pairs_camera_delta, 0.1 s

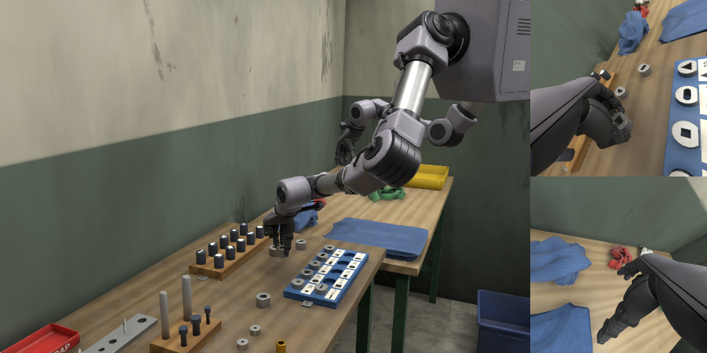R 322 -59 1825, 8 99 14, -37 -10 92, 96, tips 15 -12 123, 26 105 124, 5 106 125, -16 106 122, -40 102 103. L 53 205 1330, 0 97 23, 31 22 -92, 28, tips 15 -23 124, 22 -66 125, 5 -67 125, -12 -41 57, -27 -39 52. Base. Camera 585, 0 -97 -24

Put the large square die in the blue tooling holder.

R: position x=+0 y=+0 z=+0 | L: position x=+43 y=+3 z=-40 rotation rx=+0.0 ry=+20.4 rz=+5.0 grip=-15 thumb thumb_x=+2 thumb_y=-22 thumb_z=-6 index index_x=-1 index_y=+10 index_z=-3 middle middle_x=+0 middle_y=+12 middle_z=-5 ring ring_x=+0 ring_y=-2 ring_z=-1 little little_x=+0 little_y=+0 little_z=+0 | base forward=+0 left=+0 turn_left=+0.0
